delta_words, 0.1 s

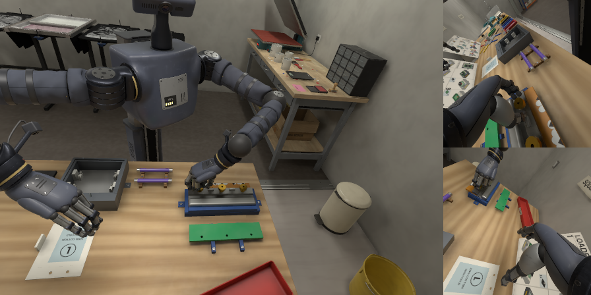R -277 473 295, 0 100 0, 100 0 -9, 96, tips 15 -12 123, 21 106 124, 4 106 125, -13 107 122, -28 104 102. L 5 600 534, 0 100 0, 99 0 15, 34, tips 15 -22 124, 24 -71 125, 6 -71 126, -10 -40 66, -21 -39 59. Base. Camera 670, 8 61 78, 99 -13 0

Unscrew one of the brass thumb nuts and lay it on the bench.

R left 1 near 1 tipaway 0r500500500 L left 1 near 1 cw 28 close 1t500500500m500500500r500500499l500500501
